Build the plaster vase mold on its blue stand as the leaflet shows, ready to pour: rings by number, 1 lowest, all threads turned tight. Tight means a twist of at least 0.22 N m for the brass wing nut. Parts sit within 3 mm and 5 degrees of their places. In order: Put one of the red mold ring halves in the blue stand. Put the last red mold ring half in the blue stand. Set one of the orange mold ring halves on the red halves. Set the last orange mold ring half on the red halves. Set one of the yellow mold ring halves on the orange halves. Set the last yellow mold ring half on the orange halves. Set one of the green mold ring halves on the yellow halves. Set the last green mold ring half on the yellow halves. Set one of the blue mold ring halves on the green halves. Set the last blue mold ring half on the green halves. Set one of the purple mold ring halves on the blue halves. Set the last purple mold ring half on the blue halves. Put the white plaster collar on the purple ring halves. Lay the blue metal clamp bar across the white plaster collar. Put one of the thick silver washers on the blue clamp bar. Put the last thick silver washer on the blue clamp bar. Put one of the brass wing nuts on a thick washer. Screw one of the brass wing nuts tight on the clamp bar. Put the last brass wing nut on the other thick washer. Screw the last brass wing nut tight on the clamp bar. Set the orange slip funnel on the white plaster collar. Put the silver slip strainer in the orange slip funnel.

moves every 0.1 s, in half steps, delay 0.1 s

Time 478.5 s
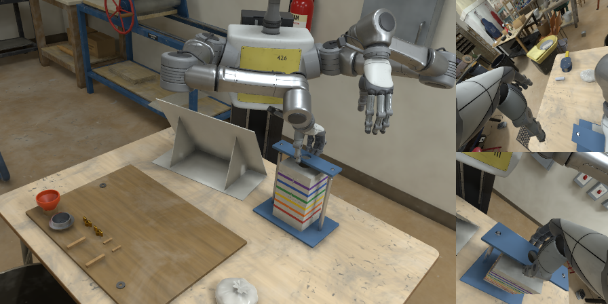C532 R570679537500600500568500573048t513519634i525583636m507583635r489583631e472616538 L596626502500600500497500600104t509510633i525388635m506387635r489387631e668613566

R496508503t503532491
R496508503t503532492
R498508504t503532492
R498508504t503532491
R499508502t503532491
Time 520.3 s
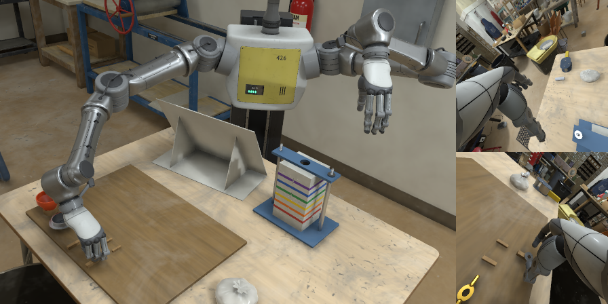C532 R419731473500600500574500433021t515525622i517577624m507547580r489543571e417646566 L596626502500600500497500600104t509510633i525388635m506387635r489387631e667613566

Rt497488510i502515511m499502522
Rt495476511i504527511m498524544
Rt495472507i504525506m500558547
Rt496478501i506517500m501560529
Ri505508499m502535509
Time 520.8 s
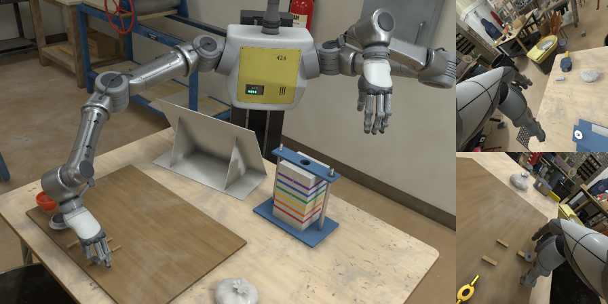C532 R419731473500600500574500433092t509494634i522609636m506597635r489543571e417646566 L596626502500600500497500600104t509510633i525388635m506387635r489387631e667613566

Rm501516500
hold
R501494503t500503501i501497501m500498500
R501480503t501506501i500493501m500491500
R502468501t501509500i500490500m500488500e503482495
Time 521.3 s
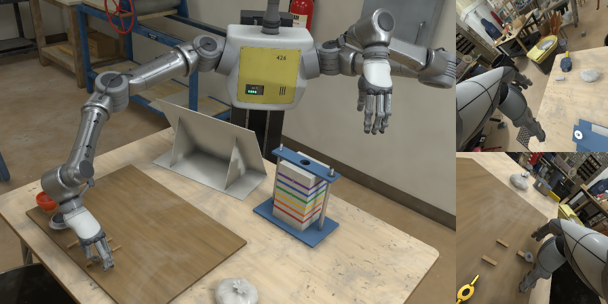C532 R419729473500600500574500433098t509494634i526609636m507607635r489543571e416645566 L596626502500600500497500600104t509510633i525388635m506387635r489387631e667613566

R500476500t502510500i500490500m500489500
R501494498t501509499i500491499m500489500
Rt501509500i500491500m500489500
Rt502509500i500490500m500489500
Rt502510500i500489500m500489500
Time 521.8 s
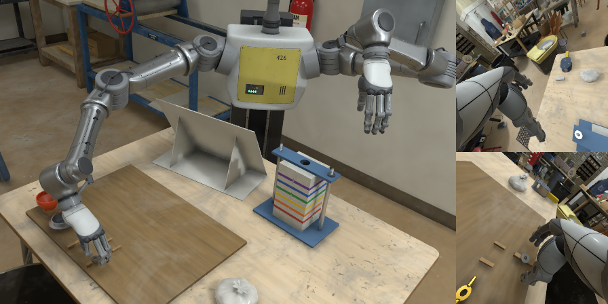C532 R419728473500600500574500433066t512509634i525592636m507589635r489543571e417644566 L596626502500600500497500600104t509510633i525388635m506387635r489387631e668613566

R501496503t502511500i500489500m500489500
Rt502511500i500489500m500493500
Rt502510500i500494500m500495500
Rt501507500i500495500m500496500
Rt500502500i500496500
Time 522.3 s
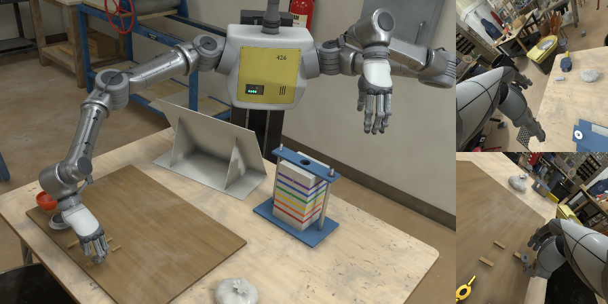C532 R419727473500600500574500433037t514524634i525578635m507577635r489543571e417644565 L596626502500600500497500600104t509510633i525388635m506387635r489387631e668613566

Rt500498500i500499500m500499500
R503500504t500505499i500497499m500497499r500500499
R504512502t500502500i500499500m501500500r500500501
R502522501t500504500i500497500m500498500r500501500
R502526501t500499501i500500501m500501501r500500501
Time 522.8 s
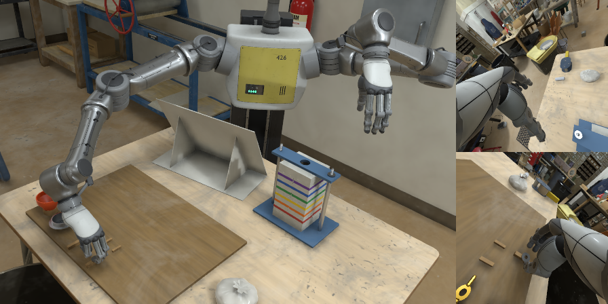C532 R419730472500600500574500433031t515527634i525575635m507574635r489543571e418646565 L596626502500600500497500600104t509510633i525388635m506387635r489387631e668613566

R501522503m500501500
R503512504i500501500
hold
hold
Rt501503500i500497500m500498500
Rt501506500i500495500m500495500
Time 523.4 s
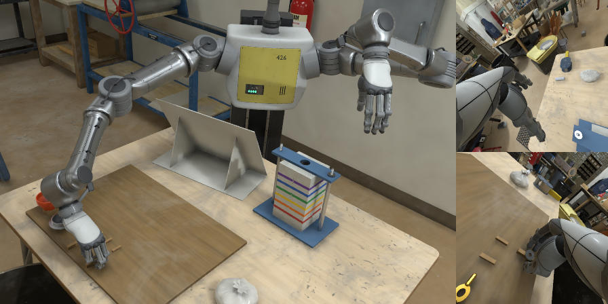C532 R419734472500600500574500433033t515526634i525575636m507575635r489543572e420649564 L596626502500600500497500600104t509510633i525388635m506387635r489387631e668613566

Rt501506500i500495500
Rt501505500i500494500m500495500
Rt501505500i500494500m500495500
Rt501504500i500494500m500495500
Rt500499500i500499500m500495500
